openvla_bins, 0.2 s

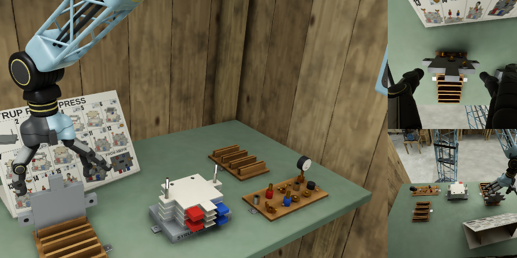R -343 122 824, -3 91 42, 83 -21 51, 133, tips 0 -80 176, 30 119 162, 0 77 180, -30 122 159. Base. Camera 1481, 6 -91 -40

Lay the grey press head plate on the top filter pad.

128 142 134 128 128 128 226 128 128 128 128 128 128 128 128 127 128 128 128 128 128 128
